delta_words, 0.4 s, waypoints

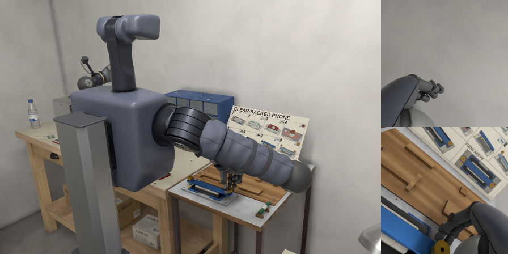R 132 648 1121, 0 100 1, 62 0 78, 22, tips 14 25 124, 24 62 125, 6 63 125, -10 43 56, -22 42 51. L -293 175 1466, 97 -17 15, 17 14 -98, 96, tips 15 12 123, 21 -106 124, 4 -106 125, -13 -107 122, -28 -104 102. Base. Camera 701, -1 32 95, 100 4 0

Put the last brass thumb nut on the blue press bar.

R right 5 down 2 away 6 tipaway 0 open 22t501488500i500516500m500515500r500498502l500498502 L away 1 B500500500
